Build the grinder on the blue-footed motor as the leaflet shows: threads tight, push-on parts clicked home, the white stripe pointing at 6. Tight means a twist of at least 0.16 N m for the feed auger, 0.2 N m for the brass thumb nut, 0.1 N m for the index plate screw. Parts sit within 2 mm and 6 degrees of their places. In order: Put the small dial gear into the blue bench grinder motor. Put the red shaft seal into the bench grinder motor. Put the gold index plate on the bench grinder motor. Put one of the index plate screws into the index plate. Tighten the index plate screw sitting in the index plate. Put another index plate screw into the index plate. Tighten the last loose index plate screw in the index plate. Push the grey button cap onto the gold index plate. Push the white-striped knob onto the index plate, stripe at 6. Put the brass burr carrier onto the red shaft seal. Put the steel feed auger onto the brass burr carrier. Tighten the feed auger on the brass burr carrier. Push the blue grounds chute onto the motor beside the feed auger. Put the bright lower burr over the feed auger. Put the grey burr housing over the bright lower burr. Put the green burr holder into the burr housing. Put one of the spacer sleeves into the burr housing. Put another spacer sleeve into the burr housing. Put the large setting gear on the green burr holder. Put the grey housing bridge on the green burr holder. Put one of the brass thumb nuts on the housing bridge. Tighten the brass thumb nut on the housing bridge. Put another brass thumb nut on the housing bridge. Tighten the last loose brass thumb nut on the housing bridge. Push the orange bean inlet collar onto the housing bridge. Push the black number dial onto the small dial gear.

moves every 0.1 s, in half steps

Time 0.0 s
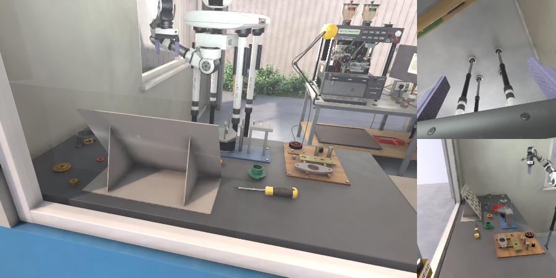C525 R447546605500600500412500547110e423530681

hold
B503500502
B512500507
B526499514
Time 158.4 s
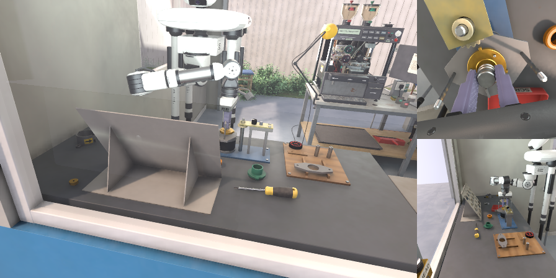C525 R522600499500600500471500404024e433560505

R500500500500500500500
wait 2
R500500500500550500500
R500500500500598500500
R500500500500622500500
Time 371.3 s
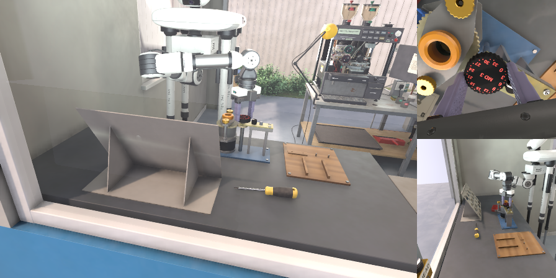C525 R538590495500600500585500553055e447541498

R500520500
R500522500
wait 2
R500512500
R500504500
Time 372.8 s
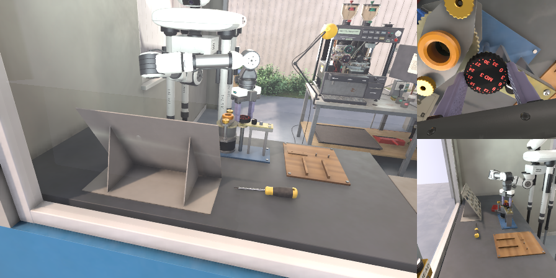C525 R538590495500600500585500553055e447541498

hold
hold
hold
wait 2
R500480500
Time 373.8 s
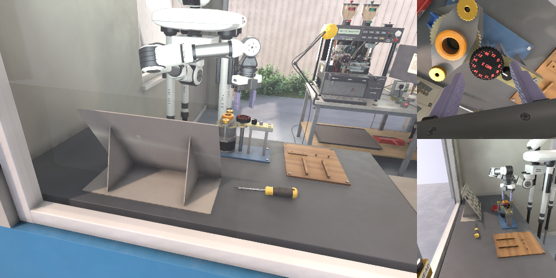C525 R537579496500600500585500553063e447534500

R465420551
R467444549
R473464538
R484482523
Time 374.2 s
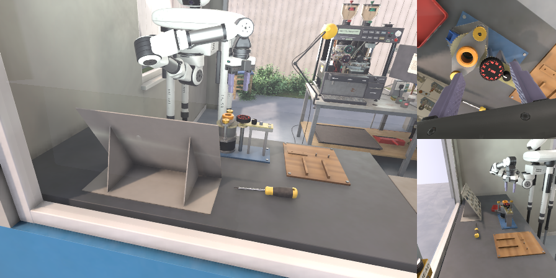C525 R531564505501600499585500553063e442529505

R492492512
R497498505
hold
hold
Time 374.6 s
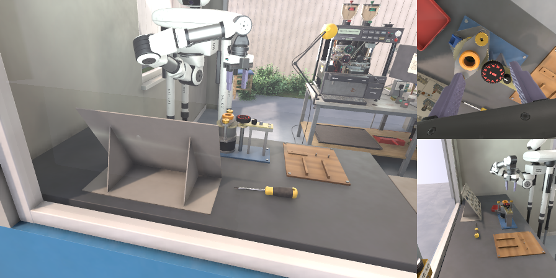C525 R529563508500600500585500553063e442528506

R500500500
hold
hold
hold
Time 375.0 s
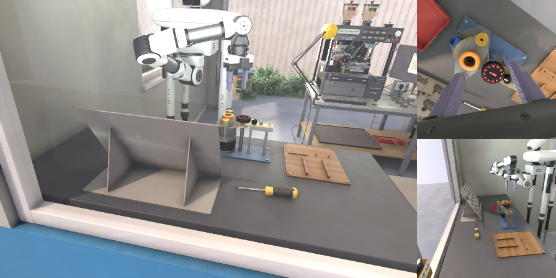C525 R529563508500600500585500553063e442528506

hold
hold
hold
hold
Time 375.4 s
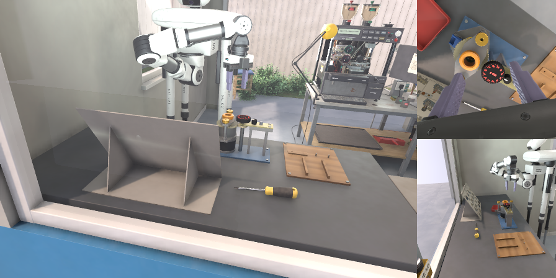C525 R529563508500600500585500553063e442528506

done
